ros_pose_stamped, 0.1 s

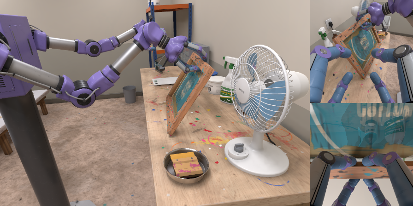R 857 -225 283, 79 -29 -54, 60 55 58, 36, tips 0 -29 176, 23 -7 174, -9 27 175, -27 9 175. L 794 199 344, 13 -93 -34, -66 -33 67, 70, tips 0 45 179, 45 0 179, 0 -45 179, -45 0 179. Camera 409 -1011 485, 25 88 -40, 96 -29 -6
right_pose: {position: {x: 0.8571, y: -0.2249, z: 0.2827}, orientation: {x: 0.464, y: 0.744, z: 0.097, w: 0.470}}
right_gripper: {position: 0.0364}
right_thumb: {thumb_x: 0.0000, thumb_y: -0.0292, thumb_z: 0.1763}
right_index: {index_x: 0.0230, index_y: -0.0070, index_z: 0.1740}
right_middle: {middle_x: -0.0086, middle_y: 0.0268, middle_z: 0.1752}
right_ring: {ring_x: -0.0271, ring_y: 0.0088, ring_z: 0.1754}
left_pose: {position: {x: 0.7935, y: 0.1994, z: 0.3444}, orientation: {x: 0.776, y: -0.259, z: 0.254, w: 0.515}}
left_gripper: {position: 0.0698}
left_thumb: {thumb_x: 0.0000, thumb_y: 0.0447, thumb_z: 0.1789}
left_index: {index_x: 0.0446, index_y: 0.0000, index_z: 0.1788}
left_middle: {middle_x: 0.0000, middle_y: -0.0446, middle_z: 0.1787}
left_ring: {ring_x: -0.0446, ring_y: 0.0000, ring_z: 0.1788}

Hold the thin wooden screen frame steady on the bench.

right_pose: {position: {x: 0.8648, y: -0.2146, z: 0.2960}, orientation: {x: 0.406, y: 0.748, z: 0.129, w: 0.509}}
right_gripper: {position: 0.0210}
right_thumb: {thumb_x: -0.0040, thumb_y: -0.0003, thumb_z: 0.1574}
right_index: {index_x: -0.0059, index_y: 0.0209, index_z: 0.1532}
right_middle: {middle_x: 0.0205, middle_y: -0.0083, middle_z: 0.1492}
right_ring: {ring_x: 0.0089, ring_y: -0.0202, ring_z: 0.1494}
left_pose: {position: {x: 0.7933, y: 0.1993, z: 0.3447}, orientation: {x: 0.776, y: -0.259, z: 0.254, w: 0.515}}
left_gripper: {position: 0.0701}
left_index: {index_x: 0.0449, index_y: 0.0000, index_z: 0.1792}
left_middle: {middle_x: 0.0000, middle_y: -0.0449, middle_z: 0.1792}
left_ring: {ring_x: -0.0449, ring_y: 0.0000, ring_z: 0.1792}
